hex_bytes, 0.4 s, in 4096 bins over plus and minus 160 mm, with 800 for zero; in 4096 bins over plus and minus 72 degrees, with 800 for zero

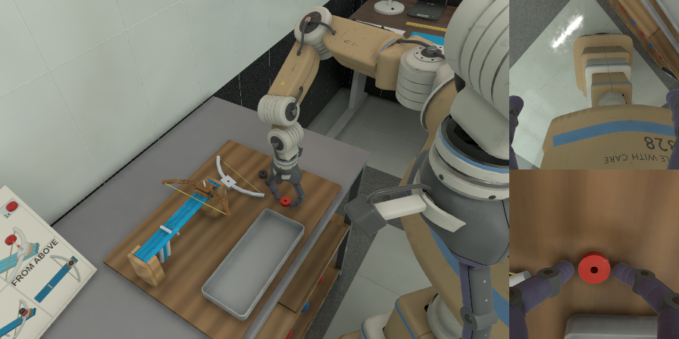R 46 816 685, 1 100 0, 84 0 -55, 35, tips 0 -27 146, 0 25 146. L 139 332 175, 0 100 0, -27 0 96, 126, tips 0 75 146, 0 -74 147. Base. Camera 848, -4 71 70, 100 5 0

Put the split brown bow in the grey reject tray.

6CC66354B8008008008D58007A58018008668017F78017FE800800800000800800800800800800800800800
